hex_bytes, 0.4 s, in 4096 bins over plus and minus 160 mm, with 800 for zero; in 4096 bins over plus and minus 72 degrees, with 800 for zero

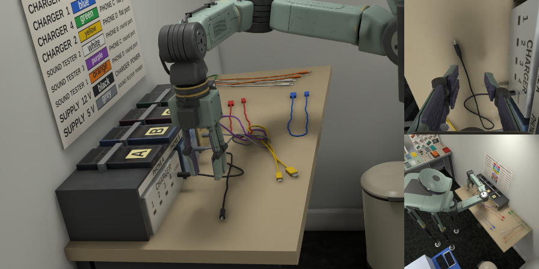R -72 470 989, 1 100 1, -93 0 38, 42. Base. Camera 1360, -6 38 92, 99 17 0

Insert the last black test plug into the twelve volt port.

9067088A87FA802679A5B800800800
